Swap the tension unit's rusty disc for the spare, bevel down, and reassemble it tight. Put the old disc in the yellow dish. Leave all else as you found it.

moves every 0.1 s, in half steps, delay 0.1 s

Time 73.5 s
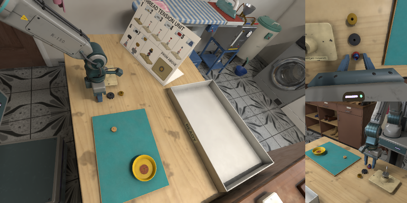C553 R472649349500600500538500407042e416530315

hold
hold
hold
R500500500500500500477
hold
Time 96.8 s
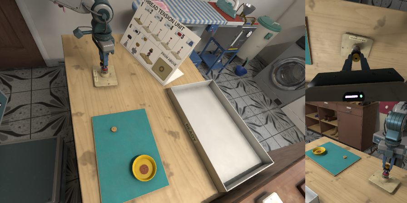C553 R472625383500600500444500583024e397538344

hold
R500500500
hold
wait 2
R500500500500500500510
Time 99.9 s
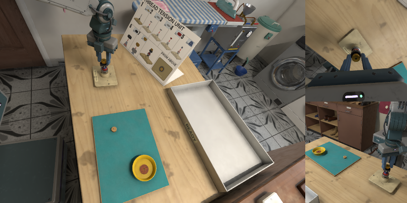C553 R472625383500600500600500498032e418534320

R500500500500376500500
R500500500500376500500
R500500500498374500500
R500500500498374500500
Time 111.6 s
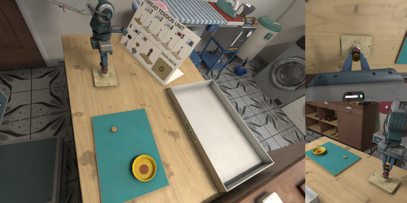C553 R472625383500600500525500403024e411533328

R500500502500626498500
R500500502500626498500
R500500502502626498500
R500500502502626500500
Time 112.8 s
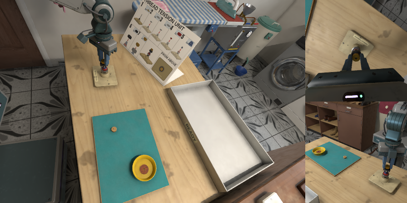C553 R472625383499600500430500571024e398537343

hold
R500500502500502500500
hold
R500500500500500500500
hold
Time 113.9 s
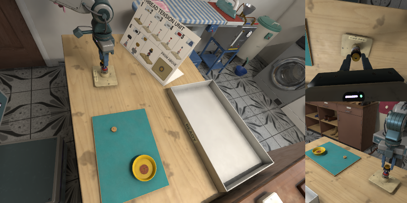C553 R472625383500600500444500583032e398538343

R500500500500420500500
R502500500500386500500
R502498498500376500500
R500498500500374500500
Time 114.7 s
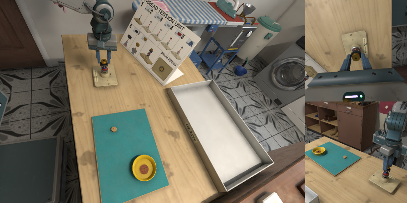C553 R472625383500600500416500446032e405534334

R500498498500376500500
R500498498498376500500
R500500500498374500500
R500500500500374500500
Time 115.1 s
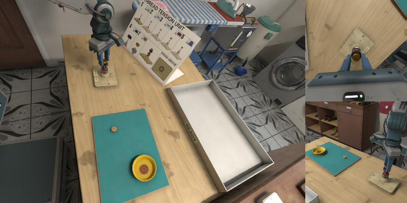C553 R472625383500600500476500403032e409533329

R500500500500374502500
R500500500498374500500
R500500500498374500500
R500498500500374500500
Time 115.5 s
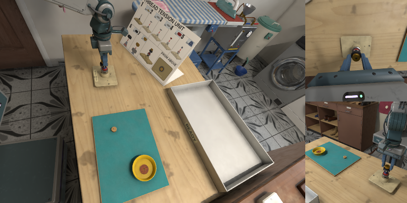C553 R472625383500600500559500419032e413533325

R500498498500376502500
R500500500498376502500
R500500500498374500500
R500500500498374500500
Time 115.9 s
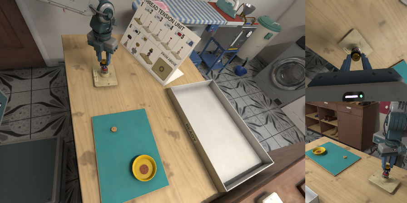C553 R472625383500600500600500504032e418534320

R500500498500374500500
R500500500500374502500
R500500500498374502500
R500500500498374500500
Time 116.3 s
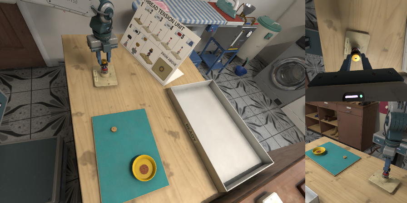C553 R472625383500600500569500572032e423536316

R498500500500374500500
R498500500500374502500
R500500500498376502500
R500500500498376500500
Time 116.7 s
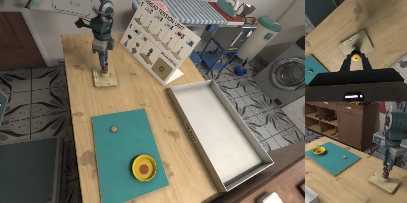C553 R472625383500600500489500599032e427538311

R500500500500374500500
R500500500500404500500
R500502500500452502500
R500500500
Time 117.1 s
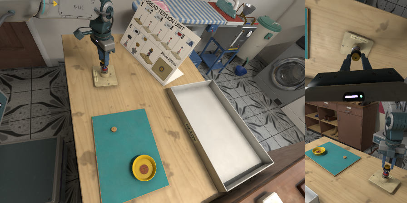C553 R472625383500600500425500566032e431541308

hold
hold
R500500500500500500482
hold
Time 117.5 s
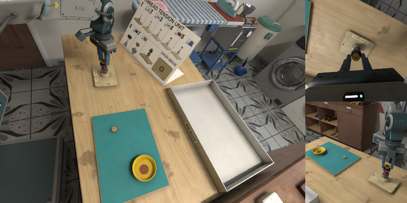C553 R472625383500600500424500565024e431541308

hold
hold
R500500500500512500500
R500500500500554498500
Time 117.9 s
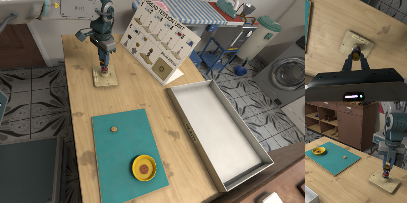C553 R472625383500600500426500567024e431541308

R500500500500596498500
R500500500502620498500
R500500500502624498500
R500500500500626498500
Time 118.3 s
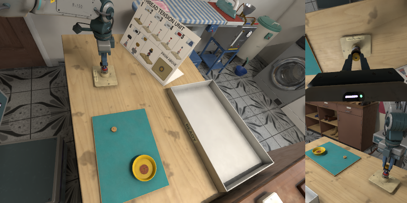C553 R472625383500600500490500600024e427538312

R500500500500626500500
R500500500502626498500
R500500502502624498500
R500500502502624498500
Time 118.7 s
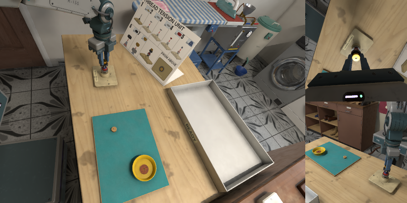C553 R472625383500600500570500572024e422535316

R500500502502626500500
R500500502502626498500
R500500502502626498500
R502500502502624498500
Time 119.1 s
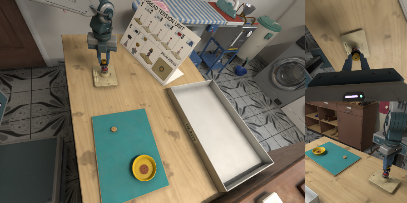C553 R472625383499600500598500482024e417534321

R502500502500624498500
R502500502500626498500
R502500502500626498500
R502502502500626498500
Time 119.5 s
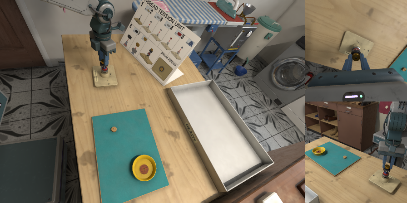C553 R471625383499600500559500419024e413533325

R502502502502624498500
R502502502500626498500
R502502502500626498500
R502502500500626498500
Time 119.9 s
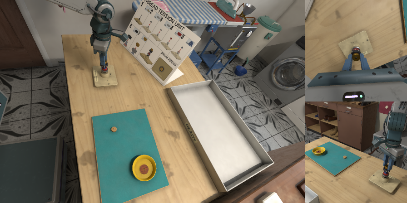C553 R471625383499600500476500403024e409533330

R502502500500624498500
R502502500500624498500
R502502500502624498500
R502502500502616498500
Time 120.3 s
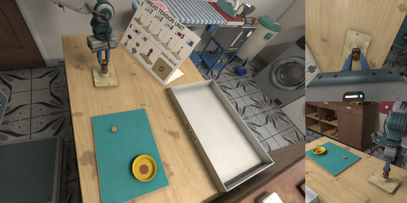C553 R472625383499600500406500465024e405534335

R502502500500604498500
R500502500500590500500
R500502500500580500500
R500502500500568500500
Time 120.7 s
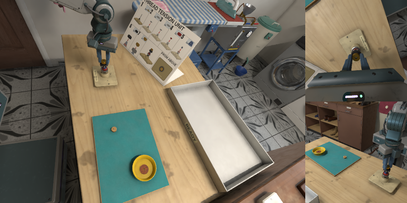C553 R472625383500600500402500519024e402535338

R500502500500558500500
R500502500500550500500
R500502500500542500500
R500502500500528500500
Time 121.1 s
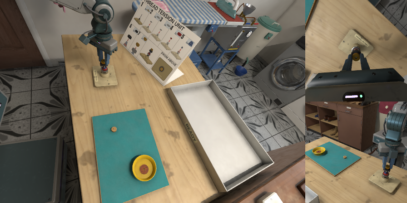C553 R472625383500600500414500552024e400536340

R500502500500518500500
R500502500500512500500
R500502500500510500500
R500502500500508500500
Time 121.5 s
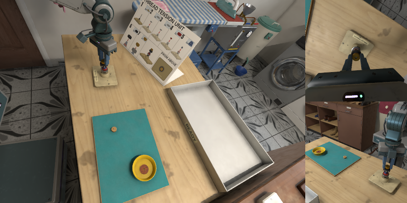C553 R472625383500600500419500559024e400537341

R500502500500508500500
R500502500500508500500
R498502500500508500500
R498502500500508500500
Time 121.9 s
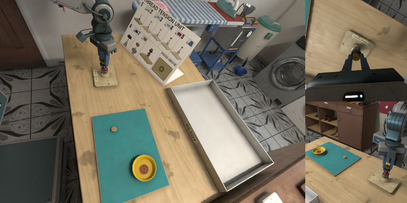C553 R472625383500600500422500563024e399537341

hold
R500500500500498500500
hold
hold
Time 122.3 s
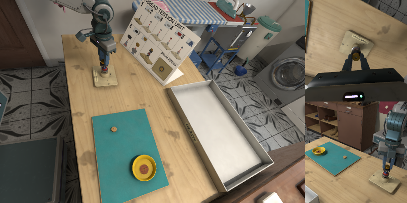C553 R472625383500600500423500564024e399537341

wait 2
R500500500500516500500
R500500500500530500500
R500500500500528500500
hold
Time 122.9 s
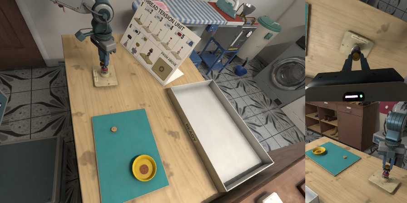C553 R472625383500600500432500573024e399537342

hold
hold
hold
R498500500500502500537
hold
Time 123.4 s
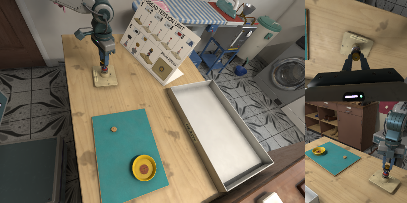C553 R472625383500600500433500574025e399537342

hold
hold
R502486500
R500466500
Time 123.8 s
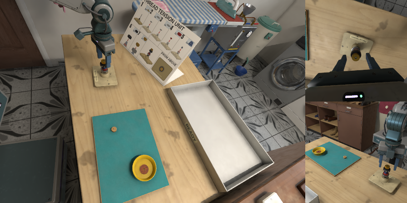C553 R472625383500600500433500574061e398537342

R498440498500498500500
R495422493500494500500
R485416484500482500500
R470420471500462500500
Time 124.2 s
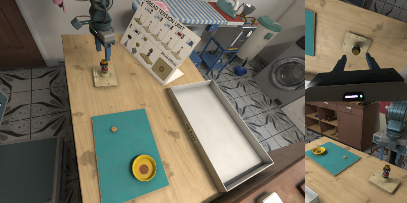C553 R471611382500600500429500571061e396532338

R456432459500444502500
R451446454500434502500
R455462457500440500500
R462472467500450500500
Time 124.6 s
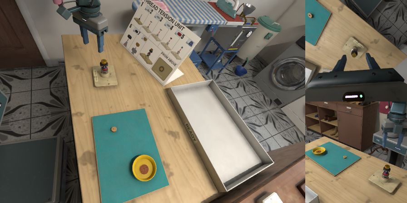C553 R462599374500600500407500537061e389522326

R476482478500468500500
R490492490
R497498497500496502500
hold
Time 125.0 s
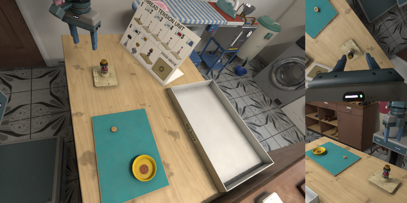C553 R459597371500600500403500523061e387519322

hold
hold
hold
hold
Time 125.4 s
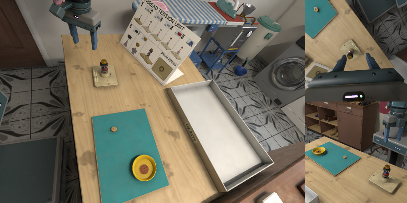C553 R459597371499600500403499523061e387519322

hold
hold
hold
hold
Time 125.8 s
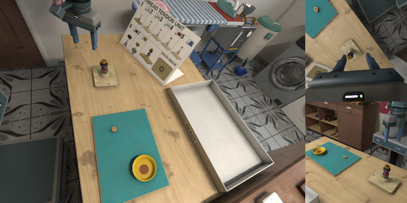C553 R459597371499600500403499523061e387519322

done
